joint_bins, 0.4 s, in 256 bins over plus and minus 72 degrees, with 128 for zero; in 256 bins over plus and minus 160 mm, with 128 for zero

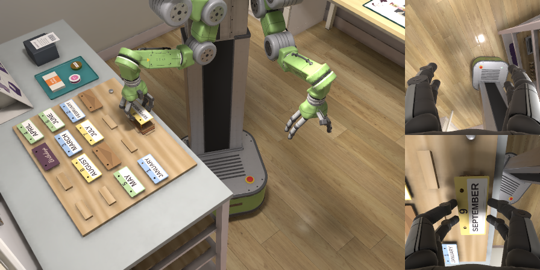R joints 68 -66 67 112 119 149 -65, 150 -365 82, 0 0 -100, -45 89 0, 54, tips 18 -35 147, 18 35 146, -18 35 147, -18 -35 147. L joints 7 -44 86 72 61 -150 145, 394 235 98, 0 0 -100, 0 -100 0, 126, tips 18 74 147, 18 -74 147, -18 -74 147, -18 74 147. Torso joints 698. Base. Camera 1338 -324 1285, -64 11 -76, 20 98 -2

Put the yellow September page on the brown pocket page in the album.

128 136 115 129 135 119 135 80 128 128 128 128 128 128 128 128 128 128 128 128 128 128 128 128 128 128 128 255 128 128 128 128 128 128 128 128 128 128 128 128 128 128 128 128
